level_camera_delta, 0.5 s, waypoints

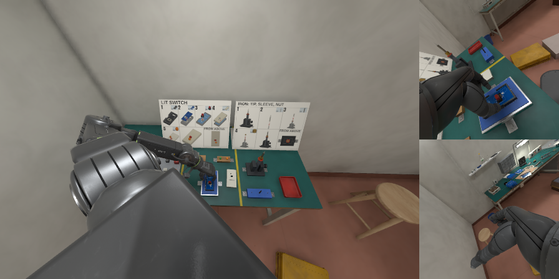R 535 84 -35, 53 37 76, 73 25 -64, 81, tips 13 -10 103, 18 89 104, 3 90 105, -11 90 102, -24 88 86. L -8 668 285, -3 99 -13, -100 -3 2, 23, tips 13 -15 104, 13 -64 105, 6 -37 62, -9 -34 55, -18 -33 50. Base. Head 45 51. Camera 748, 0 78 63, 100 0 0

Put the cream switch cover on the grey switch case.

R501500499500500500500 L620528531567509493521t500514500i500486500m500501500r500500500l500501500 B500500500
